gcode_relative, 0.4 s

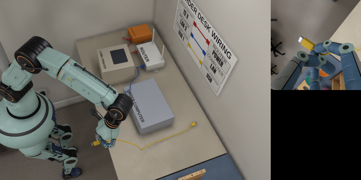R 292 -384 323, -38 0 -93, 93 1 -38, 13, tips 0 28 103, 7 1 134, -8 1 134. Base. Camera 285 -809 1308, 19 52 -83, 94 -33 1

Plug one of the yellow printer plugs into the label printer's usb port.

G91 G1 X-44.4 Y-34.3 Z57.7 A0.0 B0.6 C29.4 S0.3
